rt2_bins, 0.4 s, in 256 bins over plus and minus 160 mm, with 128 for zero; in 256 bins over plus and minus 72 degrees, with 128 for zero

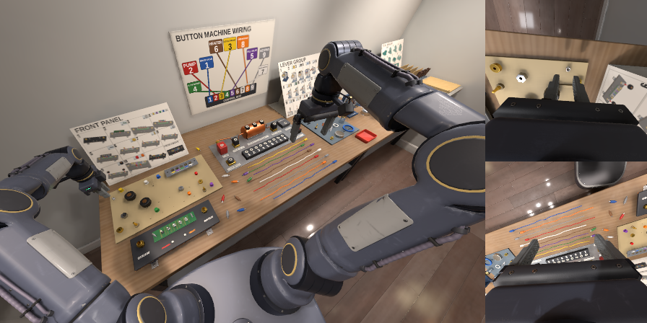R 381 -366 355, 0 0 -100, 0 100 0, 110. L 579 435 78, 0 0 -100, 97 24 0, 26. Base. Camera 47 -24 705, 62 -20 -76, -31 -95 0

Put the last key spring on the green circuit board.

0 128 128 128 128 128 128 0 131 131 115 128 128 128 195 128 128 128
